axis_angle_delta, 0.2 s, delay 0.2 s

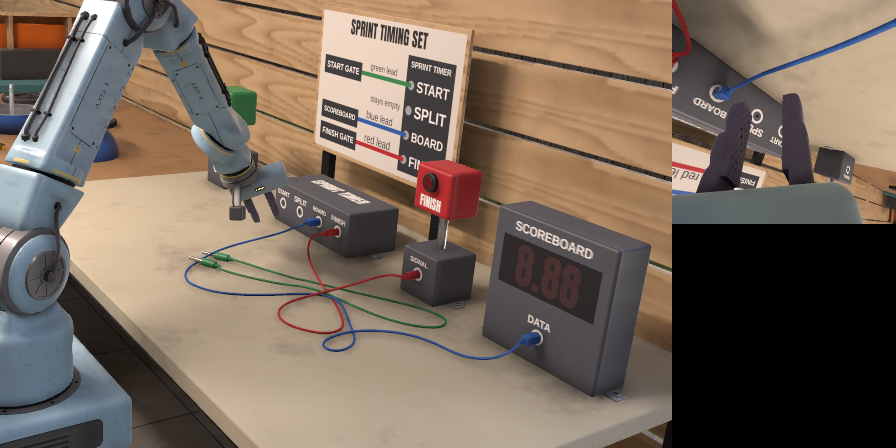R 567 218 76, 50 11 -86, -79 47 -40, 26. Base. Camera -236 -1077 552, 58 76 -30, 81 -58 8

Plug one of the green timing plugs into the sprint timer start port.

position: -1.2 -0.9 -0.6; rotation: 0.24 0.49 0.84 13.9
base: 0.0 0.0 0.0
